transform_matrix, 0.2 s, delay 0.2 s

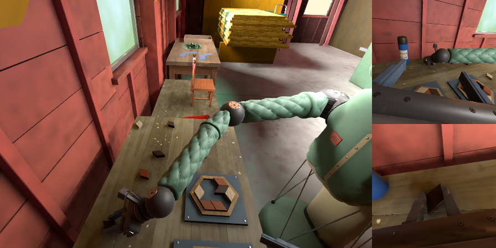R 1085 260 29, 82 4 -57, 4 -100 0, 34. L 699 444 239, 85 -51 -11, -52 -84 -12, 110. Base. Camera 857 552 657, -4 -81 -59, -100 3 3
right matrix: 0.567 0.042 0.822 1.085 0.023 -0.999 0.035 0.260 0.823 -0.001 -0.568 0.029; gripper: 0.034
left matrix: 0.030 -0.521 0.853 0.699 -0.162 -0.845 -0.510 0.444 0.986 -0.123 -0.110 0.239; gripper: 0.110
base: 0.000 0.000 0.000

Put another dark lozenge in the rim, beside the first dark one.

right matrix: 0.559 0.165 0.812 1.036 0.094 -0.986 0.135 0.248 0.824 0.001 -0.567 0.070; gripper: 0.030
left matrix: 0.029 -0.521 0.853 0.698 -0.162 -0.845 -0.510 0.444 0.986 -0.124 -0.109 0.239
base: 0.000 0.000 -0.001
